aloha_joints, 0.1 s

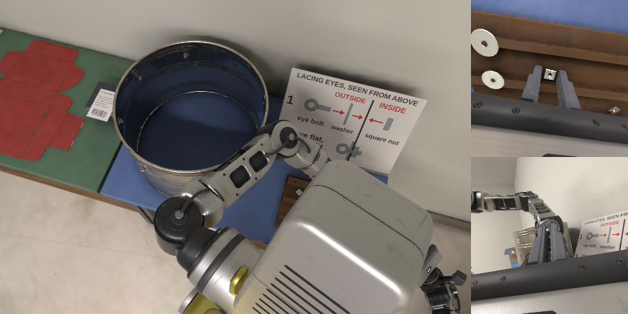R joints 25 47 -57 76 6 81 -130, 404 -162 215, 10 86 50, 99 -12 0, 6. L joints 80 -1 -121 74 -92 57 -84, 413 -32 22, 0 0 -100, -31 95 0, 24. Torso joints 475. Base. Camera -7 46 1117, 32 25 -91, 64 -77 1
[1.397, -0.013, -2.119, 1.287, -1.599, 0.998, -1.470, 0.22, 0.435, 0.826, -0.994, 1.318, 0.102, 1.406, -2.277, 0.05, 0.475, 0.000, 0.000, 0.000]

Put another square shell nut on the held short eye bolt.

[1.397, -0.013, -2.119, 1.287, -1.599, 0.998, -1.470, 0.00, 0.434, 0.826, -0.994, 1.319, 0.102, 1.406, -2.277, 0.00, 0.475, 0.000, 0.000, 0.000]
